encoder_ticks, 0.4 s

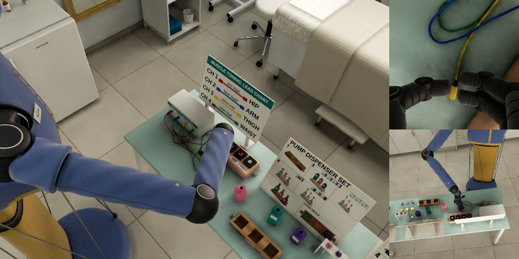R joints 69 32 -99 85 -65 -19 96, 784 -169 838, 8 2 -100, 72 69 7, 11, tips 0 -17 156, 15 16 158, -15 16 158. Torso joints 931. Base. Camera 344 -920 2337, 24 55 -80, 92 -39 0
2837,2415,923,3014,1313,1837,3139,11,0,-17,156,15,16,158,-15,16,158,931,0,0,2048

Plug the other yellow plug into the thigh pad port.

2832,2412,923,2999,1321,1840,3128,13,0,-18,158,15,18,160,-15,17,160,931,0,0,2048
